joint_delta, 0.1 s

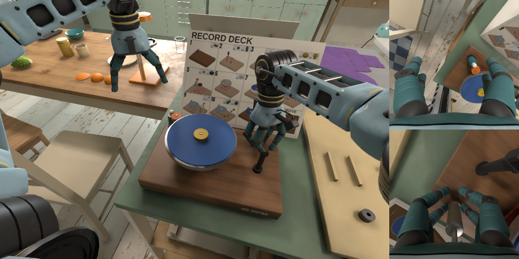R joints 102 -14 -119 37 -58 93 87, 528 22 66, -14 -16 -98, -75 66 0, 15, tips 19 -15 131, 19 16 131, -19 18 132, -19 -17 132. L joints 128 65 -111 90 -75 104 -21, 469 380 211, 0 0 -100, 71 -71 0, 112, tips 19 66 131, 19 -66 131, -19 -66 131, -19 66 131. Torso joints 649. Base. Camera 126 38 490, 62 31 -72, 45 -89 0

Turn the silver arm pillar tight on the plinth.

R493512507488549495793499i500500500m500486495r500512496 L500500500499500500499500i500500500m500500500 B500500500
